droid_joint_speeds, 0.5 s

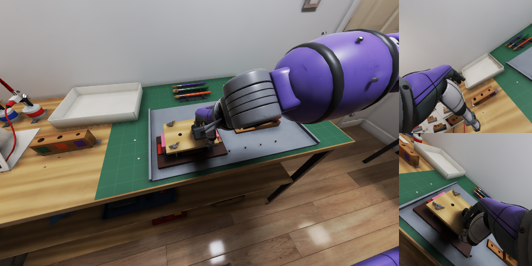R joints 133 50 -106 140 53 -75 88, 430 -100 101, 1 0 -100, 99 16 1, 25, tips 14 29 124, 22 72 125, 4 66 126, -13 66 122. L joints 142 75 -73 106 87 -93 30, 477 353 328, 0 0 -100, -100 0 0, 96, tips 15 12 123, 21 -106 124, 4 -106 125, -13 -107 122. Torso joints 382. Base. Head -14 48. Camera 178 -19 419, 65 -16 -74, -24 -97 0

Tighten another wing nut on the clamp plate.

[0.04, 0.01, 0.03, 0.00, 0.07, -0.01, -0.03, 0.78, 0.000, 0.000, 0.000, -0.001, -0.005, 0.000, 0.000, 0.000, 0.000, 0.000, 0.000, 0.000, 0.00, 0.00, 0.00, 0.00, 0.00, 0.00, 0.00, 0.00, 0.000, 0.000, 0.000, 0.000, 0.000, 0.000, 0.000, 0.000, 0.000, 0.000, 0.000, 0.000, 0.000, 0.000, 0.000, 0.000, 0.00, 0.00]
